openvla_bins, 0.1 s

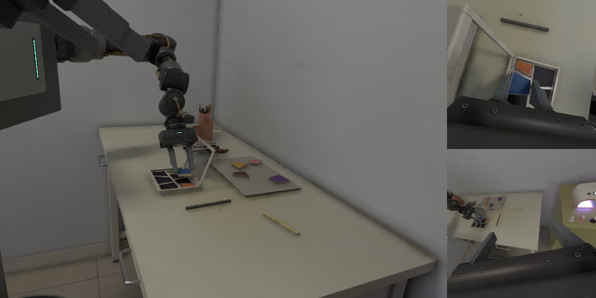R -123 -112 345, 58 40 71, 67 27 -69, 110. L -124 58 1014, 20 97 -13, -90 13 -41, 42. Camera 420, 6 -95 -30

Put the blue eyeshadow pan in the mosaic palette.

128 128 128 128 128 128 255 128 129 128 128 128 128 84
